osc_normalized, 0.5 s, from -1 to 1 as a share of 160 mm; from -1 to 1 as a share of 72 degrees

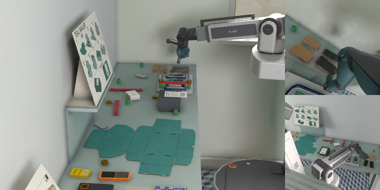R 564 -285 83, 9 1 -100, -1 -100 -1, 26, tips 16 17 107, 16 79 105, 6 36 87, -8 32 78, -18 32 70. Base. Camera 271 2451 941, 17 -91 -37, -98 -19 0

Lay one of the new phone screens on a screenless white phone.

[-0.022, -0.212, -0.217, 0.000, 0.011, -0.036, 0.45, 0.002, 0.001, -0.006, 0.000, 0.000, 0.000, 0.000, 0.000, 0.000, 0.000, 0.000, 0.000, 0.000, 0.000, 0.000, 0.000, 0.000, 0.000]
